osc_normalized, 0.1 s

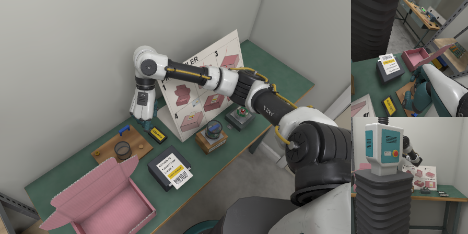R 371 -413 1016, -12 -7 -99, 16 98 -9, 15, tips 17 26 106, 17 68 107, 6 43 74, -10 40 66, -22 39 59. Base. Camera 258 22 1738, 4 -54 -84, -99 -10 1

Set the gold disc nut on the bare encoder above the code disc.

[0.000, 0.002, 0.001, 0.000, 0.000, 0.000, 0.69, 0.000, 0.000, 0.000, 0.000, 0.000, 0.000, 0.000, 0.000, 0.000, 0.000, 0.000, 0.000, 0.000, 0.000, 0.000, 0.006, -0.008, 0.052]
